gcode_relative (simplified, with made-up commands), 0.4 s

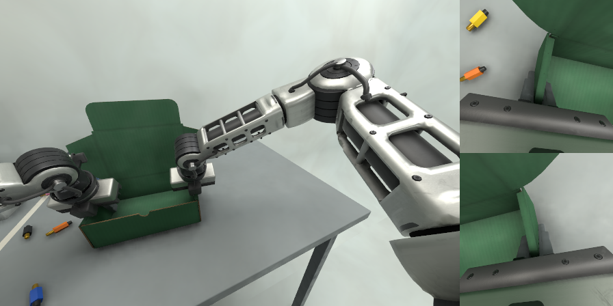R 516 -99 32, 46 -7 -89, -15 -99 0, 10. L 547 134 30, 45 -6 -89, -15 -99 0, 9. Base. Head -25 27. Camera 123 -38 358, 81 -38 -45, -42 -91 0

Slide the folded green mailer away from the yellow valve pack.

T1 G91 G1 X-0.2 Y-1.2 Z0.4 A0.0 B0.0 C0.0 S7.8
T2 G91 G1 X-0.1 Y-1.3 Z0.9 A0.0 B0.0 C0.0 S0.0
M100 (base) 8.1 -0.2 -6.8
